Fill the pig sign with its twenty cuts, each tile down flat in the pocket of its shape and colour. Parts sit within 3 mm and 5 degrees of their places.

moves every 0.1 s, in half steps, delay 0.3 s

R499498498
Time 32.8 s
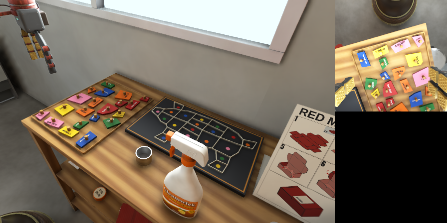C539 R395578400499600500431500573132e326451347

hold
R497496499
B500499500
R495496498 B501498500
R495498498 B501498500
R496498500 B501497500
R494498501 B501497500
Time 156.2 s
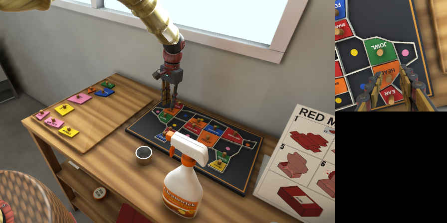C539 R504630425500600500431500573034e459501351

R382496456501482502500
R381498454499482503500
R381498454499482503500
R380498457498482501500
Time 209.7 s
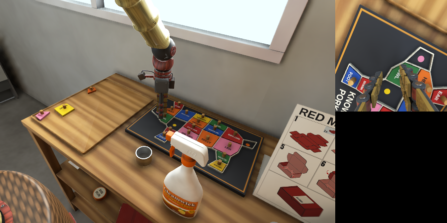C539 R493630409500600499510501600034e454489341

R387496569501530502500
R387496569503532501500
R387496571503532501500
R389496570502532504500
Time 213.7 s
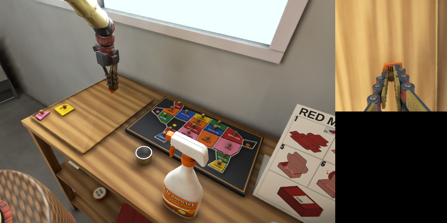C539 R438627449499600500555500583010e423498363

R619496439499458498500
R619496439499458498500
R619496439499458498500
R619496439499458498500
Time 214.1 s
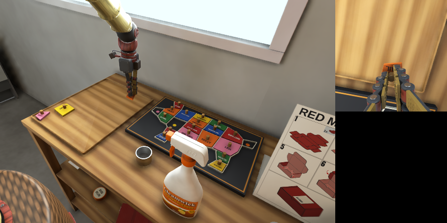C539 R463627437499600500529500596010e436495357

R619496439499458498500
R619496439499460498500
R619496439499460498500
R620496441501458497500
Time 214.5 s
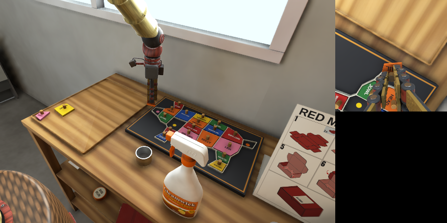C539 R488626425499600500499500600010e448494351

R619496439501458497500
R621496438499458498500
R619496439499460498500
R619496439499460498500
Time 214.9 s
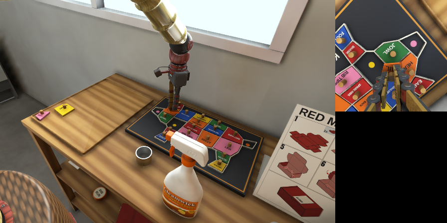C539 R514627414499600500469499595010e461495345

R619496439499458498500
R619496439499458498500
R619498439501458497500
R619498439501460497500
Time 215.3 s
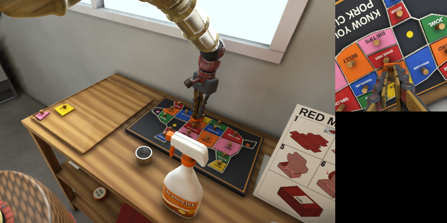C539 R539626402499600500443499582010e474500339

R619496437499460498500
R615498439499460498500
R603502447501466497500
R585508455501474497500
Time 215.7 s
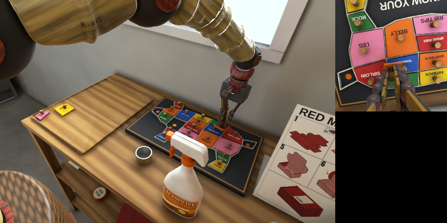C539 R564626390499600500421499562010e488509332

R556518469498482496500
R531528481499490498500
R510526493
R500518500
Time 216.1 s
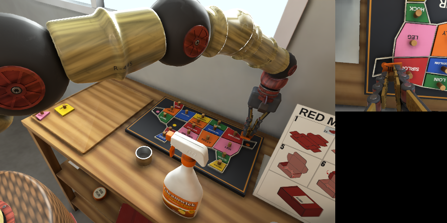C539 R585628380499600500409499542010e499523327

R496506502
R493502499
hold
hold
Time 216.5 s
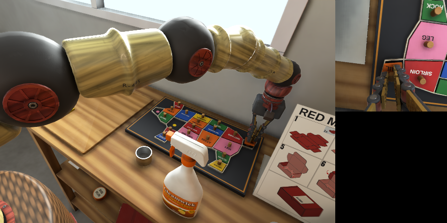C539 R589634378499600500408499540010e503531326

hold
R497500499
R496504497499502498500
R494508496
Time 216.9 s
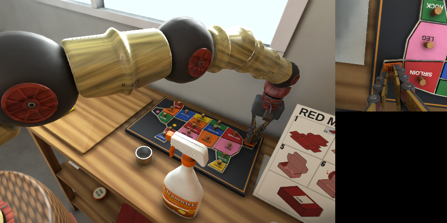C539 R588634378499600500408499540010e502531326

R495508498
R496508500
R496510497
R496510497
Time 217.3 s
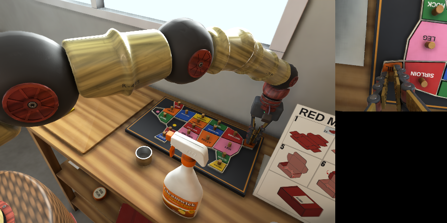C539 R588636378500600500409500541010e502531327

hold
hold
R496500497500500500524
hold
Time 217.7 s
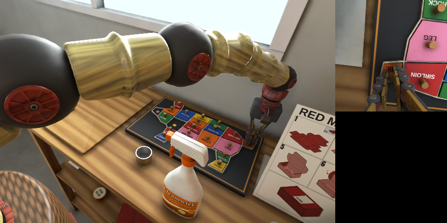C539 R588637378500600500409500541010e503533327

R496498497
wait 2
R496494497
R495484498
R495474498
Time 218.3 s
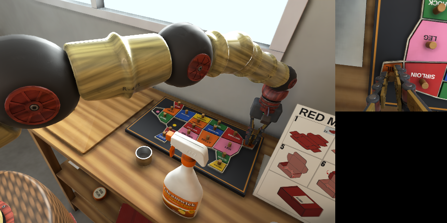C539 R588637378500600500409500541015e503533327

R489466501
R479462503
R455470508500502500500
R432478515500504500500
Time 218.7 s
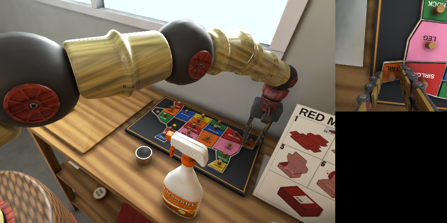C539 R588636378500600500409500541034e502531327

R403486524500508500500
R385490528500510500500
R372496529500510500500
R372496529501510502500
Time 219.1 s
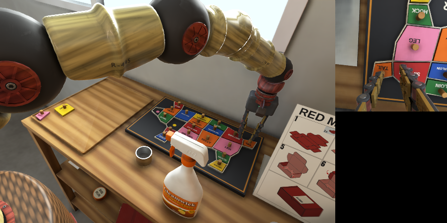C539 R580630380500600500409500542034e498520327

R374496528501510502500
R374496528501512502500
R374498528499512503500
R374496528499512503500
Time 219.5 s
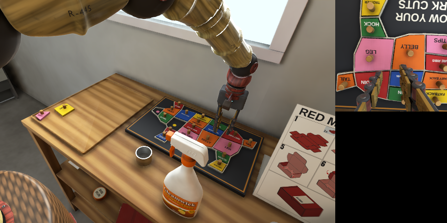C539 R555630386501600500412501548034e485504330

R374496528501512502500
R373496527501510502500
R373496527501510502500
R376496528499512503500
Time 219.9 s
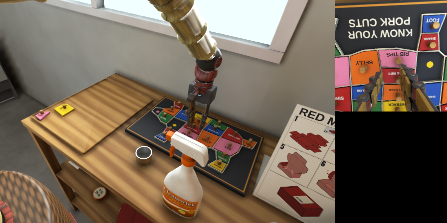C539 R529630392501600500417501556034e471494333

R376496528501512502500
R375498526501510502500
R373496527501510502500
R374496528502512504500
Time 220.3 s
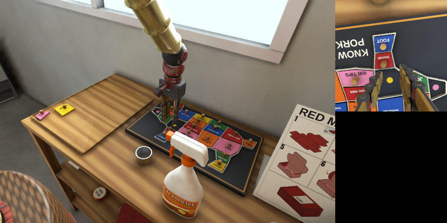C539 R503629398501600500422501562034e457487337

R374496528502512504500
R376496528499512503500
R377496529501510502500
R374496528501510502500
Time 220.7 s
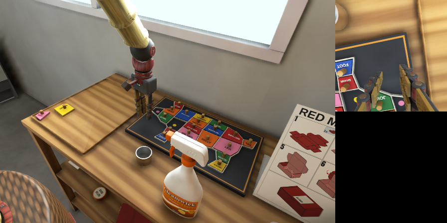C539 R476630404501600500427501569034e444483340

R373496527501512502500
R374496528501512502500
R374498528502512504500
R374498528502510504500
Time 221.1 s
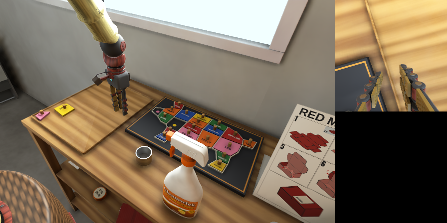C539 R450630410501600500433501574034e430481343

R376498528501510502500
R376498528501512502500
R374504528501512502500
R376508528502510504500
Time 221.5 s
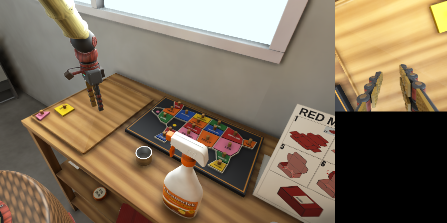C539 R424630416501600500439501580034e417482346

R389514523502508504500
R408512521501508502500
R438512514
R464506508501502502500
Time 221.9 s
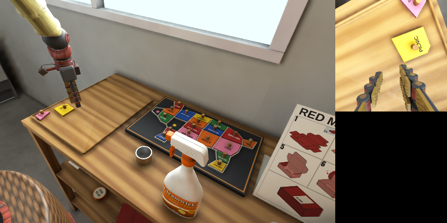C539 R398631421501600500446501584034e403485350

R485502501
hold
R501496497501500502500
hold
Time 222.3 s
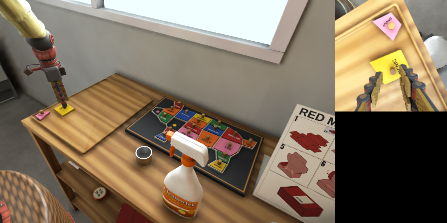C539 R383634425501600499449501586034e395489353

hold
R501518497500500500466
R500536496
R502532495
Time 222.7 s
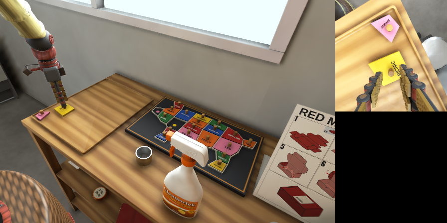C539 R383634425500600500449500586034e395489353

hold
hold
R499494494
hold
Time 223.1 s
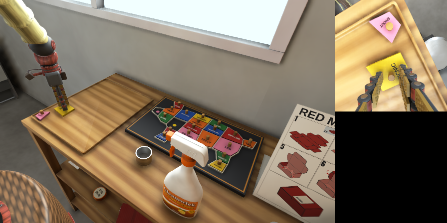C539 R383640425500600500449500586029e395493355

hold
hold
R499484498
R501468497
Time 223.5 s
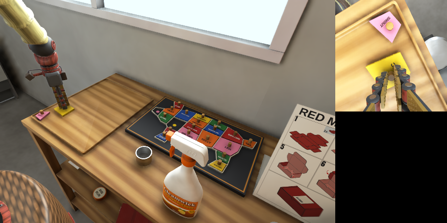C539 R383640425500600500449500586012e395492355

R511450495
R525442493500496500500
R550446490500488500500
R577456486500480500500
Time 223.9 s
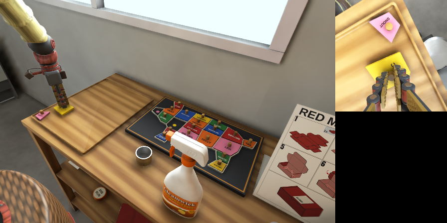C539 R383637425500600500449500586011e395491354

R603476480500468500500
R619488479499460498500
R626496476499454498500
R626496476499452498500
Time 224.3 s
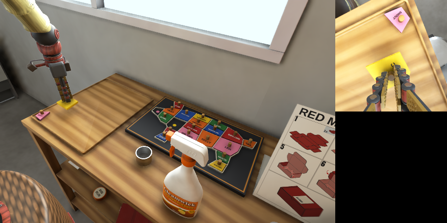C539 R393628423500600500443499582011e401483349

R627498473499452498500
R625496474500452496500
R626496476500452496500
R626496476501452497500
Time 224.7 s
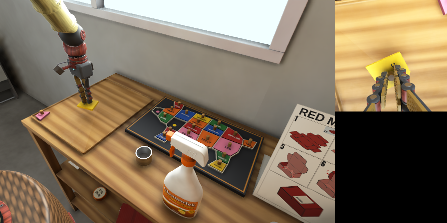C539 R418626419499600500420499560011e414481346

R628498475499452498500
R628498475499452498500
R628496477501452497500
R628496475501454497500
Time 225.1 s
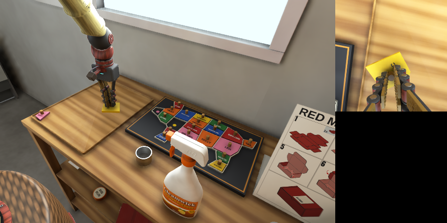C539 R444626415499600500404499530011e427481344

R626496476501454497500
R626496476500452496500
R626496476500452496500
R624498477499454498500
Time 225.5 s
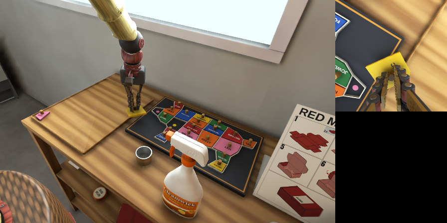C539 R471627411499600500400499496011e441483342

R611502478499460498500
R593508482501468497500
R562518486501480497500
R536526492501490497500
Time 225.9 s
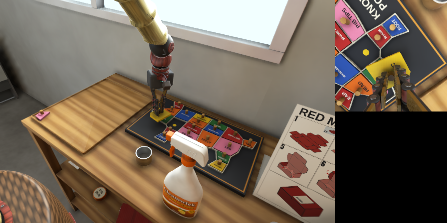C539 R497627406499600500407499463011e454487340

R515526495
R504520498499498498500
R499508498
hold
